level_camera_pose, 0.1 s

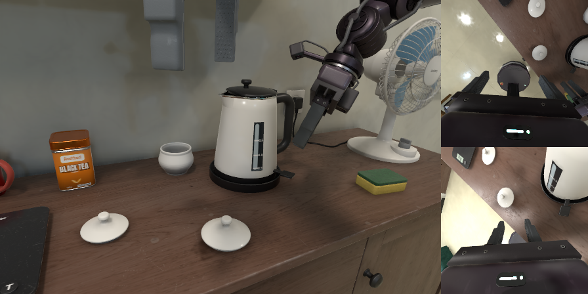R 149 157 452, -44 86 -24, 31 40 86, 44. L -15 7 243, 0 100 0, 32 0 95, 110. Camera 1117, 1 36 93, 100 -4 0
R537539363456586476531540586044 L496502311500600500532500595110

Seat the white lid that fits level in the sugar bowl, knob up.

R535542361446580473529547583044
